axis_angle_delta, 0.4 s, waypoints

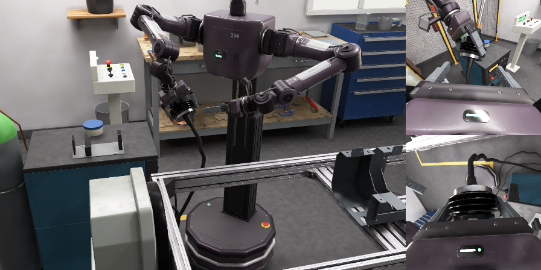R 460 -21 228, -40 22 -89, 65 -62 -44, 104. L 440 104 263, 15 -95 -28, -97 -8 -23, 110. Camera 1751 819 887, -78 -45 -44, -51 86 2

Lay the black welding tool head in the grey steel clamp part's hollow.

right position: -0.7 2.2 1.0; rotation: 0.43 0.47 0.77 6.5; gripper: 9.4
left position: 0.5 -3.2 -0.9; rotation: -0.54 -0.20 -0.82 0.7
